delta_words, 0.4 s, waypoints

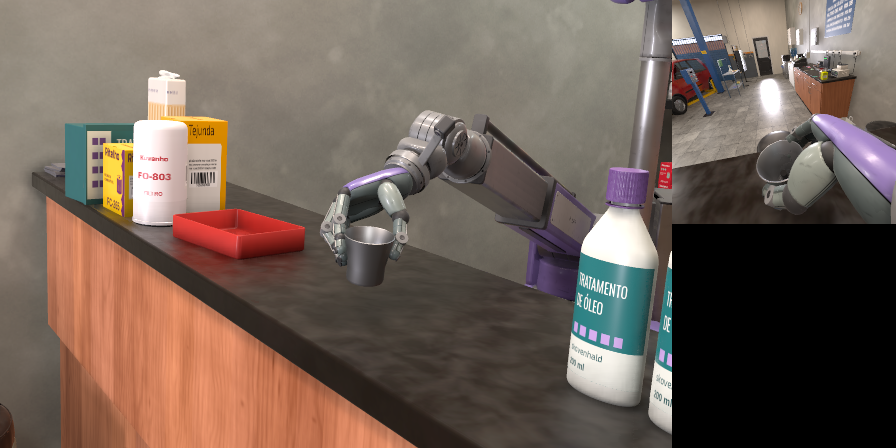R 50 221 993, 5 71 -70, -99 -3 -10, 50, tips 16 13 122, 21 81 123, 4 76 123, -12 73 120, -27 75 108. Camera 1520, 1 19 98, 100 -5 0

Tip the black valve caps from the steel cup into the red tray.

R left 43 up 13 away 88 tipaway 10 cw 1 tipleft 3 close 15t498511498i500495500m500491498r500499500l500500500
